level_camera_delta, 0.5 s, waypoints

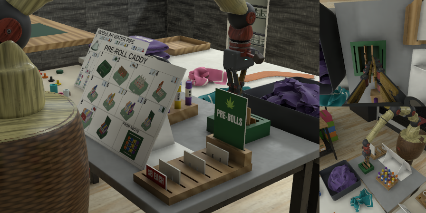R 242 493 1363, 0 100 2, -79 1 -61, 3. Base. Camera 598, 0 35 94, 100 0 0

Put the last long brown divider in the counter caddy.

R500523499500500500497 B500500500
